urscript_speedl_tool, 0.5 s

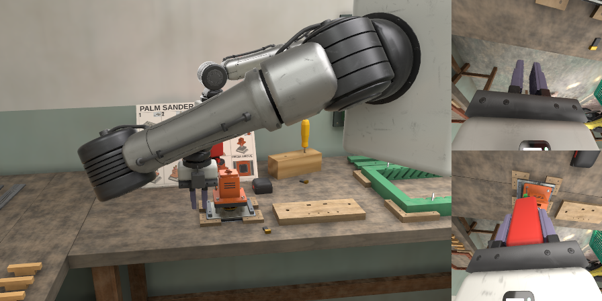R -43 331 1111, 0 100 3, 91 -1 40, 42. L -78 444 908, 0 100 0, 100 0 10, 15. Base. Camera 564, -1 32 95, 100 2 0

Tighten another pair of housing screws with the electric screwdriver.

speedl(in_tool([0.000, 0.000, 0.002, 0.00, 0.00, 0.00]), a=5) # right
rq_move(168) # right
speedl(in_tool([0.000, 0.000, 0.000, 0.00, 0.00, 0.00]), a=5) # left
rq_move(215) # left
set_base([0.000, 0.000, 0.000])
